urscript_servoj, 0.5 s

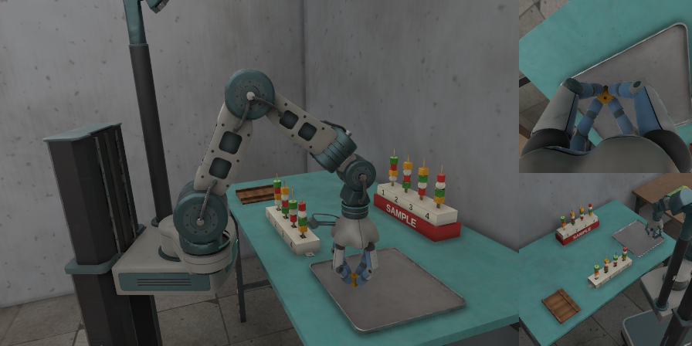R joints 57 -68 19 118 0 43 -27, 487 -75 77, 0 0 -100, 79 62 0, 18, tips 0 -18 157, 19 0 156, 0 19 157, -21 0 156. Torso joints 573. Base. Camera 354 -828 574, -10 95 -29, 99 9 -6
servoj([0.9892, -1.1784, 0.3260, 2.0592, -0.0005, 0.7539, -0.4783])
rq_move(226)
set_thumb([0.000, -0.018, 0.157])
set_index([0.019, 0.000, 0.156])
set_middle([0.000, 0.019, 0.157])
set_ring([-0.021, 0.000, 0.156])
set_torso([0.573])
set_base([0.000, 0.000, 0.0000])

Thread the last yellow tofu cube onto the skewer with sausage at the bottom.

servoj([0.8349, -1.3052, 0.0715, 2.0984, 0.0019, 0.9710, -0.1110])
rq_move(251)
set_thumb([0.000, -0.014, 0.155])
set_index([0.013, 0.000, 0.154])
set_middle([0.000, 0.012, 0.154])
set_ring([-0.013, 0.000, 0.154])
